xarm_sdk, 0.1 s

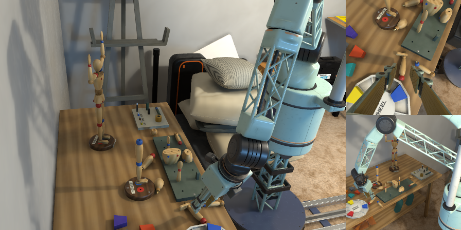R 634 426 86, 13 -36 -92, -94 -34 0, 43. Camera 1000 1129 889, -27 -82 -50, -96 28 7
arm.set_servo_cartesian([634.3, 426.0, 85.5, 180.0, -22.8, -69.9])
arm.set_gripper_position(209)

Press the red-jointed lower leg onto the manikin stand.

arm.set_servo_cartesian([634.9, 422.7, 73.2, 179.8, -22.3, -69.8])
arm.set_gripper_position(195)
